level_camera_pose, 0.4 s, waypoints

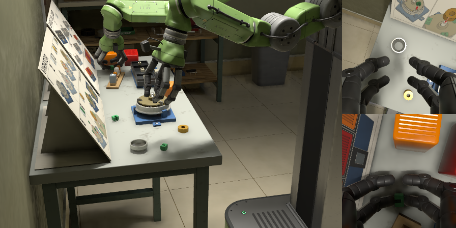R -251 588 1814, -15 94 31, 90 0 43, 9, tips 18 -13 131, 18 12 131, -18 14 132, -18 -14 131. L -41 463 1168, -30 94 -17, -50 0 87, 30, tips 18 23 147, 18 -23 147, -18 -24 147, -18 23 147. Base. Camera 605, 0 40 91, 100 1 0
R437647704485594531590500543009t500500500i500500500m500500500r500500500 L490616542470594483450500587030t500500500i500500500m500500500r500500500 B500500500

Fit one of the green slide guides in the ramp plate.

R437646703486594531590500543010i500501500m500497498r500503499 Lm500501500
